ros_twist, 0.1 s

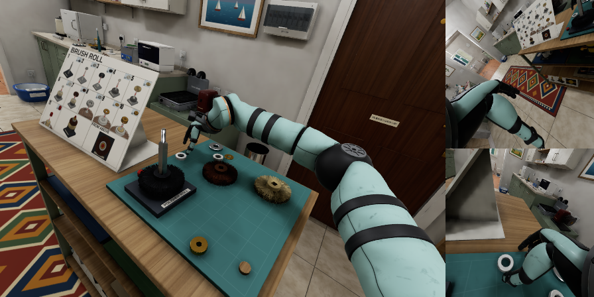R 755 -295 920, 9 37 -93, 97 -25 -1, 33, tips 12 7 104, 12 71 105, 5 36 62. L 343 319 1100, 0 0 -100, -100 0 0, 81, tips 13 10 103, 18 -89 104, 3 -90 105. Base. Head -33 14. Camera 243 -51 1239, 70 -53 -48, -52 -84 17

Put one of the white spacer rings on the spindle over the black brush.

right_twist: {linear: {x: -0.001, y: -0.009, z: -0.002}, angular: {x: 0.00, y: 0.00, z: 0.00}}
right_gripper: {position: 0.033}
right_thumb: {thumb_x: 0.000, thumb_y: 0.000, thumb_z: 0.000}
right_index: {index_x: 0.000, index_y: 0.000, index_z: 0.000}
right_middle: {middle_x: 0.000, middle_y: 0.000, middle_z: 0.000}
left_twist: {linear: {x: 0.000, y: 0.000, z: 0.000}, angular: {x: 0.00, y: 0.00, z: 0.00}}
left_gripper: {position: 0.081}
left_thumb: {thumb_x: 0.000, thumb_y: 0.000, thumb_z: 0.000}
left_index: {index_x: 0.000, index_y: 0.000, index_z: 0.000}
left_middle: {middle_x: 0.000, middle_y: 0.000, middle_z: 0.000}
cmd_vel: {linear: {x: 0.000, y: 0.000}, angular: {z: 0.00}}
head: {pan: 0.00, tilt: 0.00}
